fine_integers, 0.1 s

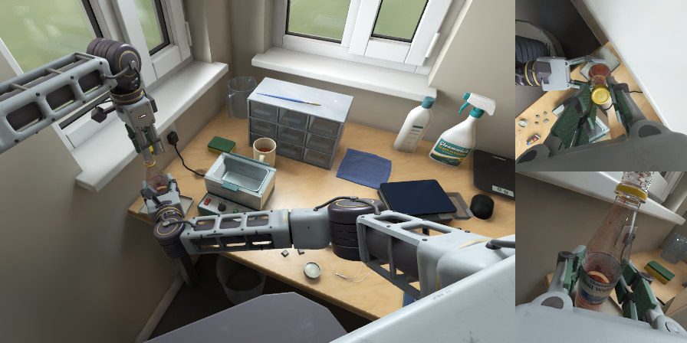R 688 58 107, 96 9 -26, 9 -100 0, 58. L 697 48 254, 0 1 -100, 91 41 0, 29. Camera 101 -29 733, 63 -24 -73, -36 -93 0
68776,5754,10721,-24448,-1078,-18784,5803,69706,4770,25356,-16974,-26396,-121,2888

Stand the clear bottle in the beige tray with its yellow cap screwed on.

68743,5709,10351,-24502,-1089,-18726,5433,69467,5448,24794,-16969,-26394,-107,2064
